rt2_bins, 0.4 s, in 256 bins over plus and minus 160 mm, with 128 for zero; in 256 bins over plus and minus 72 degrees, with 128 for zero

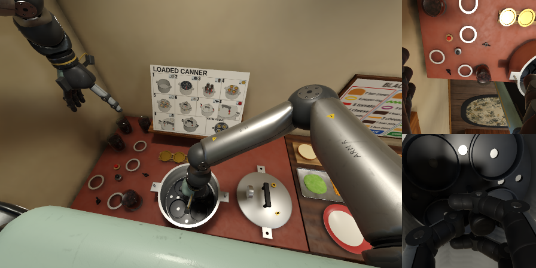R 312 82 906, 0 14 -99, 3 99 14, 3, tips 0 -2 141, 23 -10 130, 0 19 145, -23 -15 123. L 460 425 1224, 0 0 -100, 0 -100 0, 126, tips 0 76 145, 23 -74 147, 0 -74 147, -23 -74 147. Base. Camera 128 14 1587, 59 10 -80, 16 -99 0

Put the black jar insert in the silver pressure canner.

0 128 128 132 128 128 128 255 128 112 137 128 127 127 128 128 128 128 128 128 128 128 128 128 128 128 0 128 128 128 128 128 128 128 128 128 128 128 128 128 128 128
